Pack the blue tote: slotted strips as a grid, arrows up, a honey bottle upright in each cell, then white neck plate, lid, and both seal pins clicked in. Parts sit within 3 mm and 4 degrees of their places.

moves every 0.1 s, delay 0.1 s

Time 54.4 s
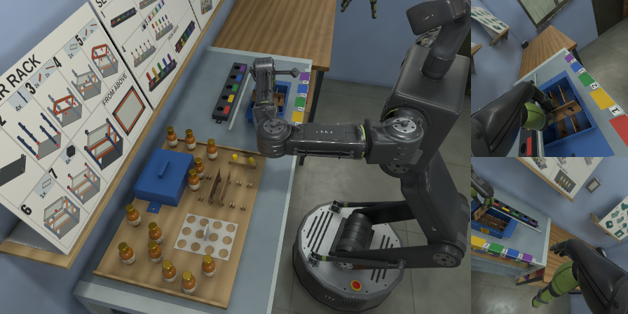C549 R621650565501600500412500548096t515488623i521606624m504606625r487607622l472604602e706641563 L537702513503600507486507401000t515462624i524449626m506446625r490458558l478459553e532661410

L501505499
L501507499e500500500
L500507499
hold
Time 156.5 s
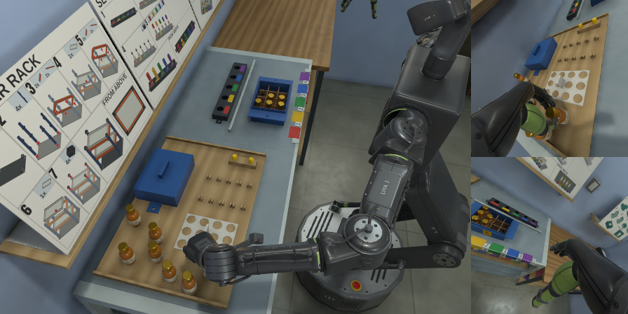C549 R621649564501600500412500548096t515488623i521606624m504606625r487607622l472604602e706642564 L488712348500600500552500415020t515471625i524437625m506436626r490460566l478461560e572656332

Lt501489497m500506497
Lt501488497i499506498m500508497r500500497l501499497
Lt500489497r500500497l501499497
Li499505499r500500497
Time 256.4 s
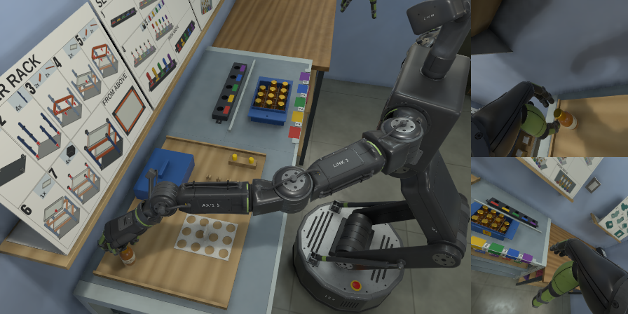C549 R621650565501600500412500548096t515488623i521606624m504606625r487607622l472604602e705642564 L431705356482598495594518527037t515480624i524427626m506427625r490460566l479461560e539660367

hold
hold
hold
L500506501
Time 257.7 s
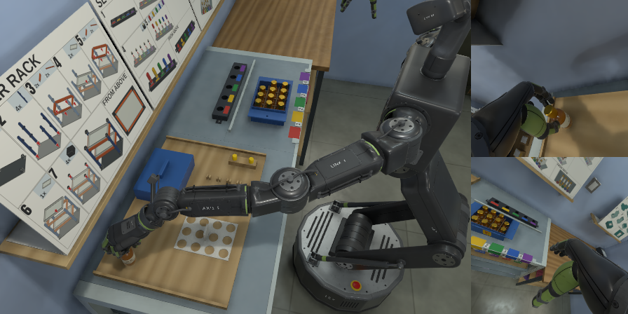C549 R621650565501600500412500548096t515488623i521606624m504606625r487607622l472604602e705642564 L430712358482598494594519528032t515477624i524430626m506430625r490460566l479461560e538663369

Lt500496500i500506500m500505500
Lt500498499i500502499m500502499
Lt501484496i499508498m500509497r500500498l500500498
Lt502473490i498512496m500513494r500500497
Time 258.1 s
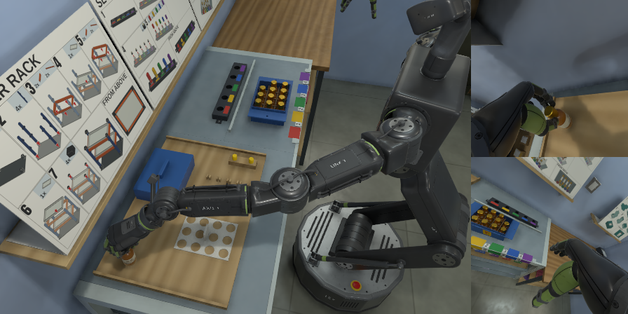C549 R621650565501600500412500548096t515488623i521606624m504606625r487607622l472604602e705642564 L430712358482598494594519528021t516471624i524436625m506435625r490460566l479461560e538663369

Lt502479493i498509497m500511496l501500497
Lt501481493i499509497r500500497
Lt501483494i499508497r500500497l501499498
Lt500486496i499507498m499510497l501500498
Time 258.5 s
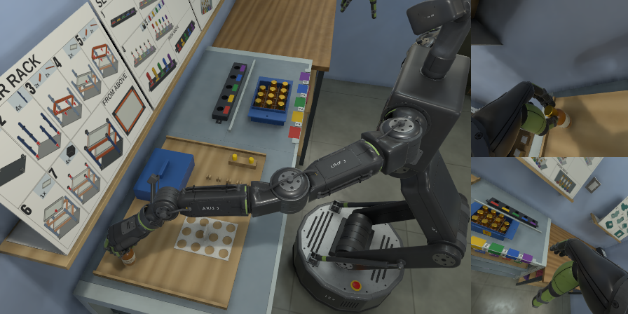C549 R621650565501600500412500548096t515488623i521606624m504606625r487607622l472604602e705642564 L430712358482598494594519528017t516469624i524437625m506436625r490460562l479461557e538663369

Lt500487496i499506498m499509497r500500497l500500498
Lt500488497i499505499m500508497l500500498
L501496500t500489497i499504499m500507497r500499497l500500498
L501484500500502500500t500490497l500499498
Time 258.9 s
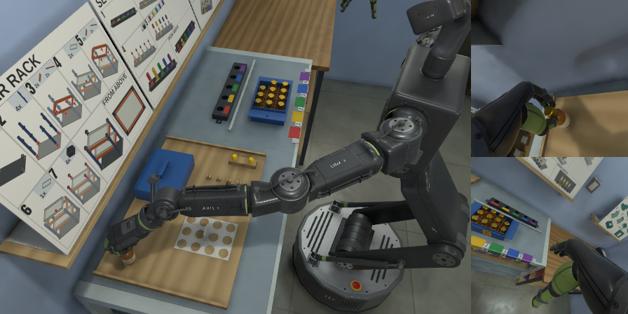C549 R621650565501600500412500548096t515488623i521606624m504606625r487607622l472604602e705642564 L430712358482598494594519528018t516470624i524438625m506436625r490460559l479460554e538663369

L501469500500504500500t500490497i499503499m500506498r500499498l500499498
L503454499500506500500r500499498e502479490
L507446500500508500500l500499499
L517450504500509500500t500488497i499504499r499499499l500499499
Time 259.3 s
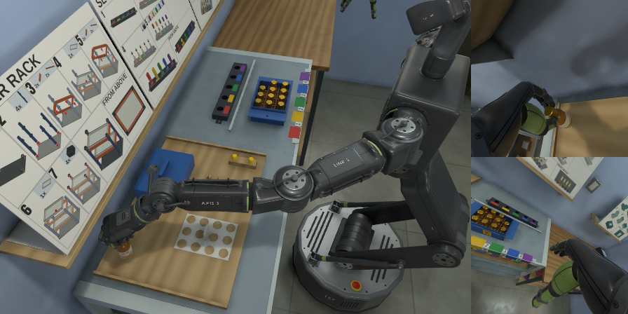C549 R620649565501600500412500548096t515488623i521606624m504606625r487607622l472604602e705642564 L431695358481598496596519520018t516470624i523437625m506436625r490458556l478459552e540656365

L527459510500510500500t500487496m499507497r499498499
L532471522501510500500
L533483537501510500500i500505499
L531492547500509500500
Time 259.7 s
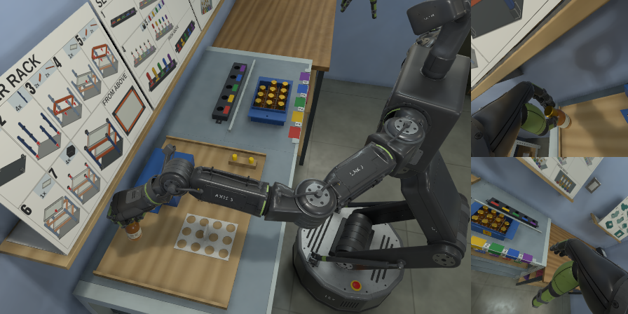C549 R621649564501600500412500548096t515488623i521606624m504606625r487607622l472604602e705642564 L443683367481598499598519506018t515470624i523437625m505436625r490457556l478458551e550653351

L529497550500508499500
L528499552500509499500
L528499551501509499500t500489497e503499497
L528499550501509499500e502497500
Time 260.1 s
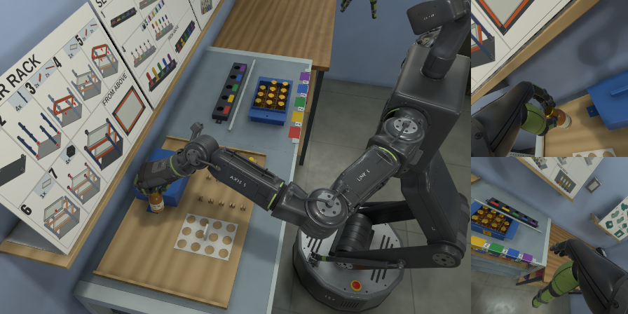C549 R621650565501600500412500548096t515488623i521606624m504606625r487607622l472604602e705642564 L455682389481598501598519494017t515470624i524438625m505436625r490457556l478458551e553653347

L527499550500509500500i499504499e498498502
L528500551500509500500t500490498m501506498e495500505
L528499551501509499500e493500508
L527498550501509499500t500490497i499503499e492500510
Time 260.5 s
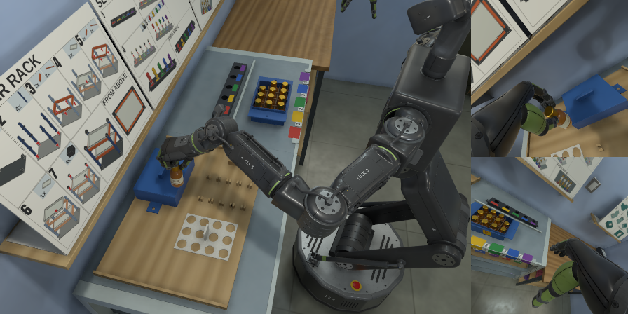C549 R621650565501600500412500548096t515488623i521606624m504606625r487607622l472604602e705642564 L466682411481598504596519481018t515470624i524438625m506436625r490457556l478458551e551653349

L527498550500509499500t500491497m500505498e489499513
L528499550500509500500t500492498i500502499m499504498e488499515
L527499550500509500500m499505498e488499517
L527499549500509499500t500491498i500503499
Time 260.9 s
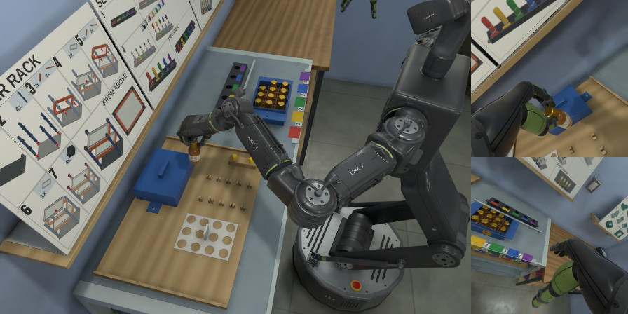C549 R621650565501600500412500548096t515488623i521606624m504606625r487607622l472604602e705642564 L478682432482598506593519468018t515470624i524438625m506436625r490457556l478458551e546653355

L527498549500509499500t500488497i499504499m500507498
L528498549501509500500
L528499549501509500500i499505499
L527499548500508500500e485497531
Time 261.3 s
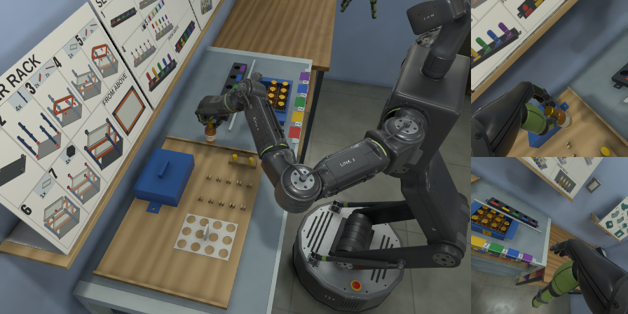C549 R621650565501600500412501548096t515488623i521606624m504606625r487607622l472604602e705642564 L488682451483598508589519458018t515470624i524438625m506436626r490457556l478458551e541653363

L527499549500509499500t500490498i499504499e486495534
L527498549500509499500t500491498m500506498e487497536
L527499548500509500500t500493498i500502499m500505498e489499537
L527498548501509500500t500494498m500504498r500500501e490499540
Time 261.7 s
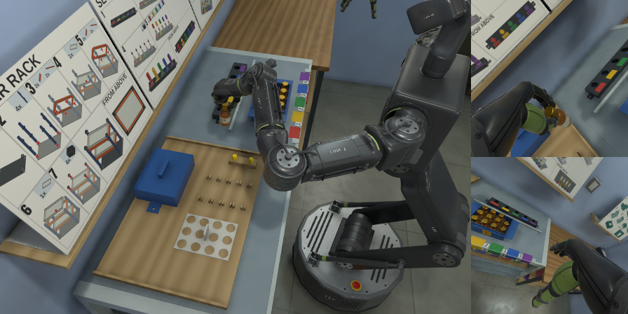C549 R621650565501600500412501548096t515488623i521606624m504606625r487607622l472604602e705642564 L500682476485598510582518445018t515470625i523438625m506436626r490457556l478458551e534652381

L527498548501508500500t500495499i500501500m500503499r500501502l501501501e493498540
L527498548501508500500l501501502e494498542
L528499548500509500500t500491498i499503500m500505499e497499541
L527498548501509500500i499503499m500505498l500499500e500498544
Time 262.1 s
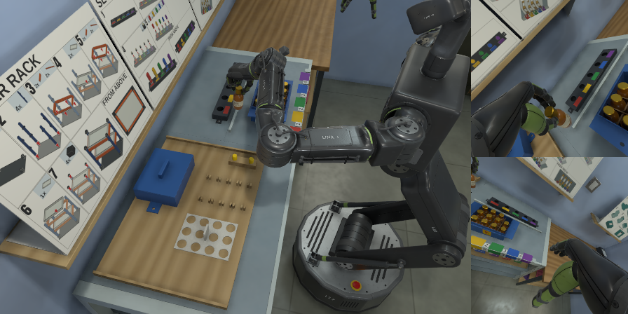C549 R621650565501600500412500548096t515488623i521606624m504606625r487607622l472604602e705642564 L510682495487598511575518436019t515471625i524438625m506436626r490458558l478459552e531651394

L527499547501509500500t500494498i500502499m500504498r500500499e502498543
L527498548501509500500t500495499i500501500m500503499r501500500l501500500e505498544
L527497548501508500500t500496499r500500501l501501501
L527499548500508500500t500494499i500501500m500504499r500501502l501501502
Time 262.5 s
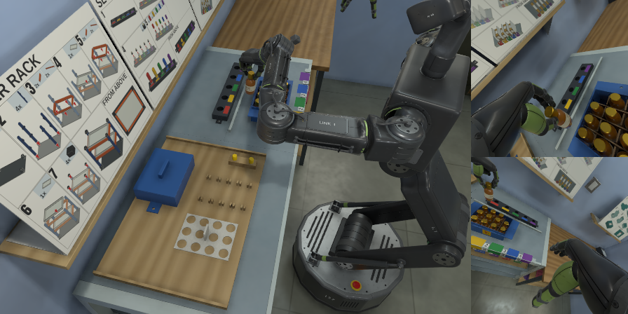C549 R621650565501600500412501548096t515488623i521606624m504606625r487607622l472604602e705642564 L523682519489598513565517426019t515471625i524437626m506436626r490458558l479459553e533650418

L527499547501508500500t500495499
L527503546501508500500t500496499m500503499
L525508543501509500500t500497499i500500499r500500501e517503539
L517514530501508500500m500502499r500500502l500501501
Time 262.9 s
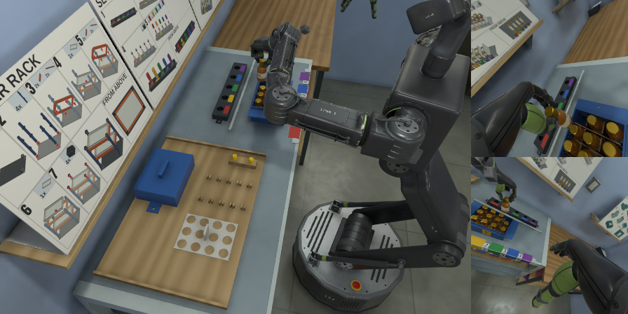C549 R621650565501600500412500548096t515488623i521606624m504606625r487607622l472604602e705642564 L533684538490599514557517419019t515471625i524438625m506436626r490459559l479459554e537651433

L508517513501505500500t500497499l500501502
L501513501501503500500t500494499i499501500m500504499
L500505498t501490498i499504500m500506498r500500499l500499499
L500500498t501486496i499506499m500507497r500500497
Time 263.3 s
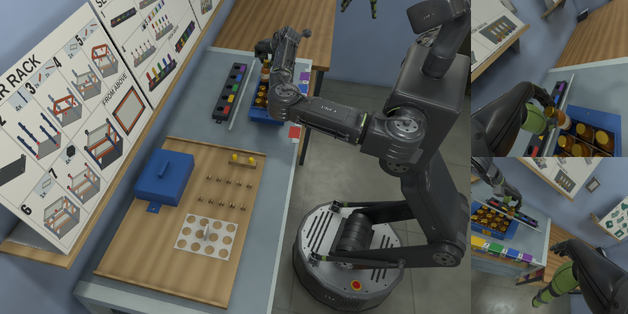C549 R621650565501600500412500548096t515488623i521606624m504606625r487607622l472604602e705642564 L536690544492598515551517416019t515471625i524437625m506436626r490459561l478460555e540655439

Lt501489497i499505499l501499498
Lt500491498i499504499m500506498r500499497l501499498
Lt500493498i500503499m500505498l500499498
Lt500494499i500502500m500504499
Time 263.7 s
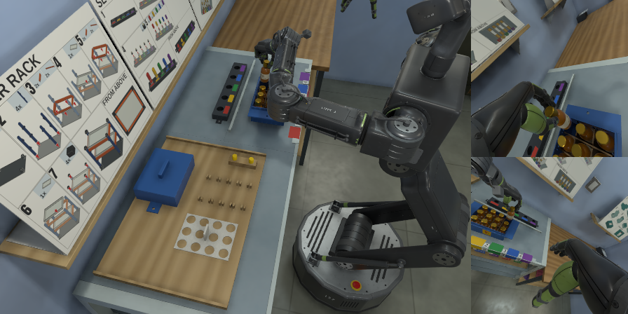C549 R621650565501600500412500548096t515488623i521606624m504606625r487607622l472604602e705642564 L536690544492598515551518416018t516471625i524438625m506437626r490458558l479459553e540655439

Lt500495499i500501500r500500501l500501500
Lt500496499m500503499r500501502l501501502
L500498496i500501499r500501503l501501503
Lt500497499r500501503
